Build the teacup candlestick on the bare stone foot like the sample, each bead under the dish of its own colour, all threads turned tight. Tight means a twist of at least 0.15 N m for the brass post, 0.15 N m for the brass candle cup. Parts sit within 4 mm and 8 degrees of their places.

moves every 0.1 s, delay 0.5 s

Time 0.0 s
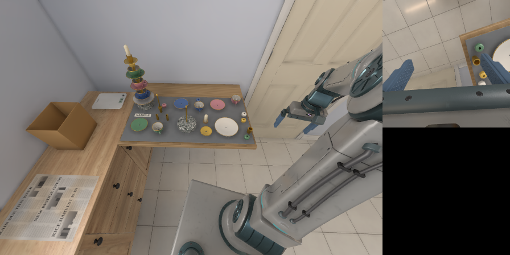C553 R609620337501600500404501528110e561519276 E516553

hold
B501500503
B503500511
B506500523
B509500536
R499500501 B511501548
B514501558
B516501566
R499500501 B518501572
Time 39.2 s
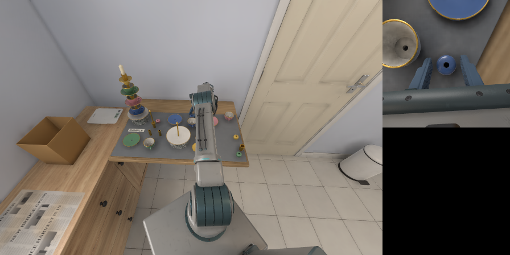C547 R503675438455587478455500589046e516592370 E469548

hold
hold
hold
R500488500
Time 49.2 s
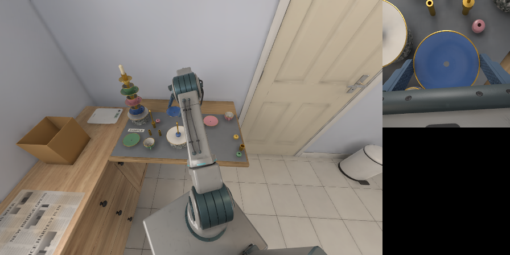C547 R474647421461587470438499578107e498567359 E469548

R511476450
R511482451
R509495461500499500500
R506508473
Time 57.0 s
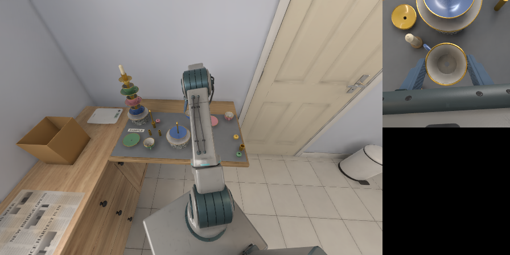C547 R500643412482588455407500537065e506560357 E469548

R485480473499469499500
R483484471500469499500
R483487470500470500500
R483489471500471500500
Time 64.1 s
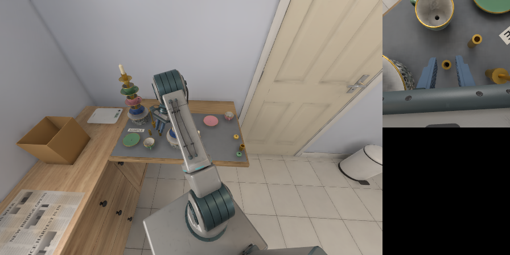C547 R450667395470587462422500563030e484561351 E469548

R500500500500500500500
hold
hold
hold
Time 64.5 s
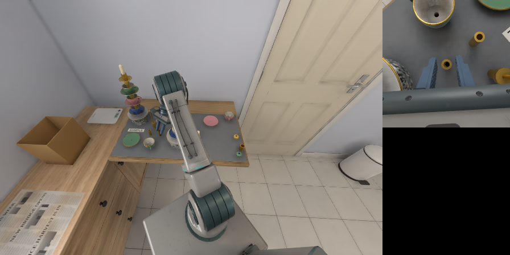C547 R450668395469587462422500563029e484562352 E469548

R500488500
R500475500
R503462498
R509457496500501500500
R520454492499503500500
R531455489499505500500
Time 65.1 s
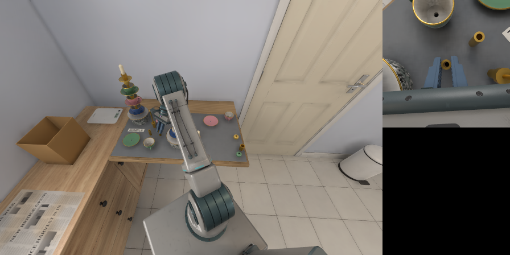C547 R450668395469587462422500563015e484562351 E469548

R536456486500506501500
R537457485500506501500
R537457485499505500500
R537457485499505500500
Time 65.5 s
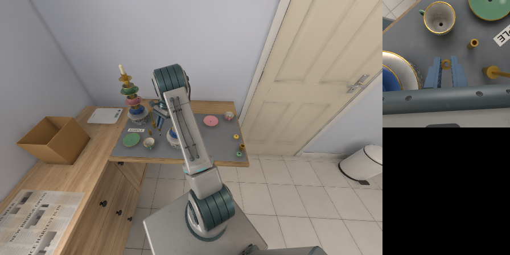C547 R453653394469588463423500564015e486554347 E469548

R535459486499505500500
R532464487500505500500
R522482491
R513499495499502500500
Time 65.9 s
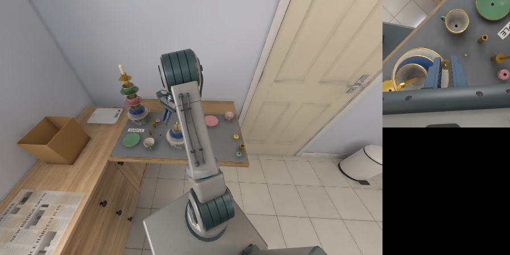C547 R467635388465587465428499570015e495540336 E469548

R505507498
hold
hold
hold
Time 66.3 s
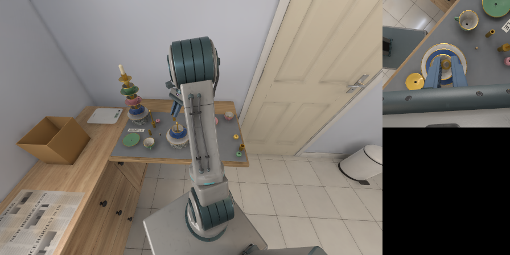C547 R480620383463587468433499575015e502531325 E469548

hold
R500501500
R500503500
R500505500
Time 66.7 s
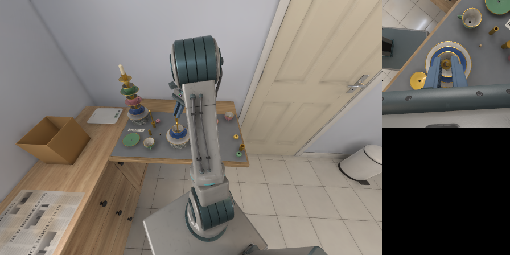C547 R482622382463587467434500575015e504530324 E469548

R500506500
R500506500
R500506500
R500504500
R500502500
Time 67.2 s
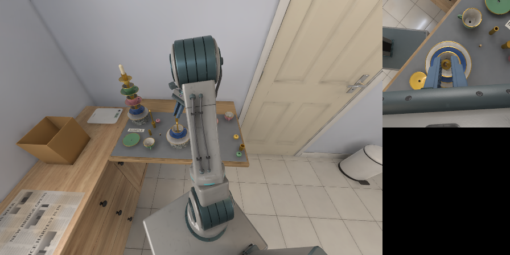C547 R482622382463587467434500575015e504530324 E469548

hold
hold
R500511500
R500523500
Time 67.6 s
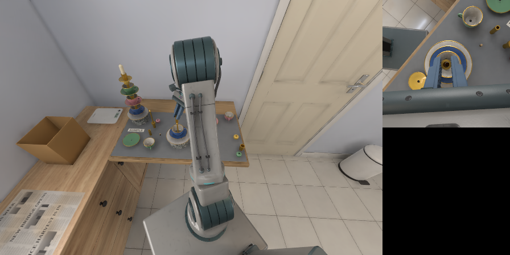C547 R482625382463587467434500575015e504531325 E469548

R500533500
R501534500
R501532499
R501526500501500499500
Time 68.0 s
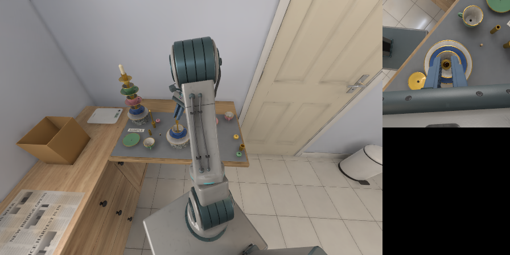C547 R482626382463587467434500575015e503531326 E469548

R501519500
R500513500
R500507500
R500502500500500500510
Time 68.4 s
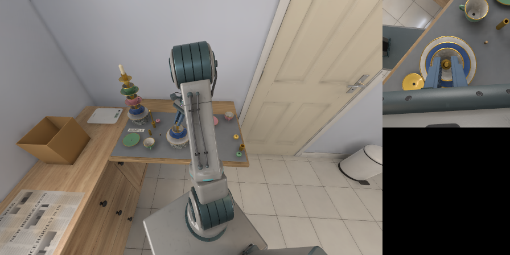C547 R482638382462587467434500575015e502534330 E469548

hold
R500500500
hold
hold
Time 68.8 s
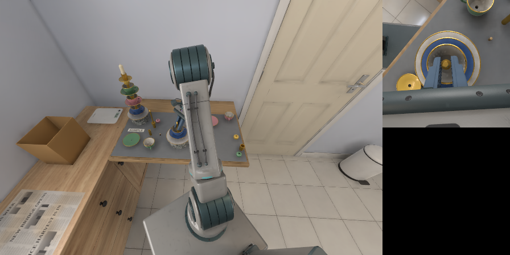C547 R482645382463587468434500575015e502537334 E469548

hold
R507491506
R511484513500500500506
R502485525500501500500
R486494533500502501510e490515517
R470505537500503501500e484522523
R463512536500503500507
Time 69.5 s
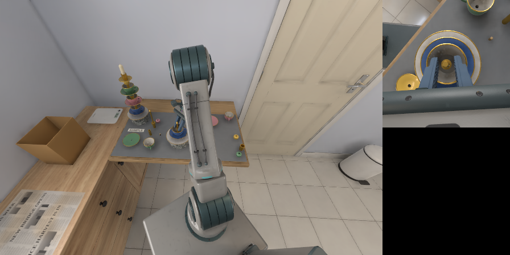C547 R482645382463587468434500575025e502538335 E469548

R459515535500504500500
R458516535500504500500
R458516535500504500500
R459516535500504500500
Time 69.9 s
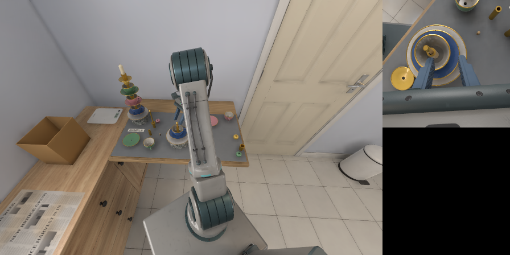C547 R481641392462587468435500576039e501540338 E469548

R459516535500504501500
R460516534501503501500
R463517531501503501500
R468517526501503500500
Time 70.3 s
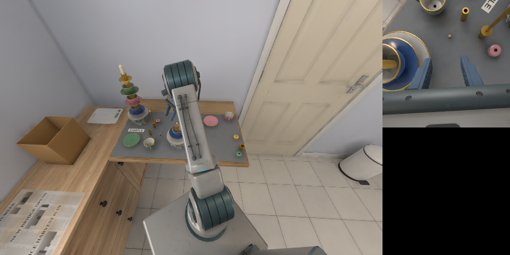C547 R463647408461587470440501580046e492555350 E469548

R479520518
R489523509
R497524503500501501500
R499521501
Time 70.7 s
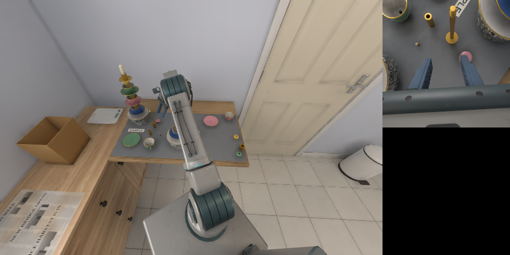C547 R449653421459587471443500582046e488567357 E469548

R500513501
hold
hold
hold
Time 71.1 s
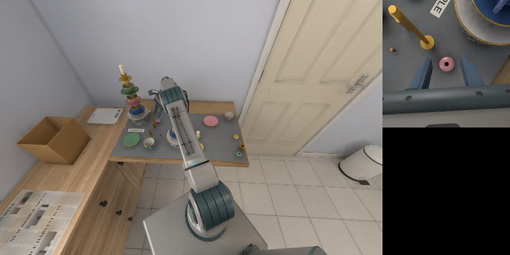C547 R442661427459587472445500583046e485582362 E469548

R501510498
R501519496
R501524497500500499500
R501520499
R500512500
